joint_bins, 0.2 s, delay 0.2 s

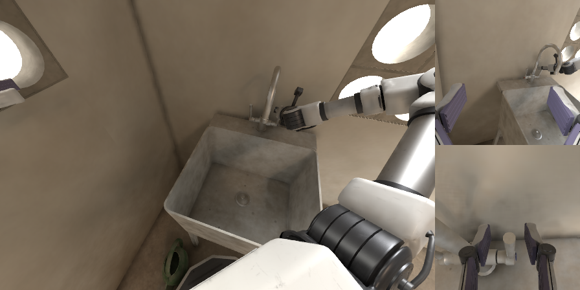R joints 152 64 122 23 60 128, 548 -579 991, 68 -53 -50, -67 -73 -13, 43. L joints 157 27 103 73 -64 61, 586 200 1280, 38 -92 -7, -91 -38 15, 96. Torso joints 647. Camera 125 -35 1457, 59 -29 -75, -44 -90 0

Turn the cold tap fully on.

128 128 128 128 128 128 115 128 128 128 128 128 128 255 128
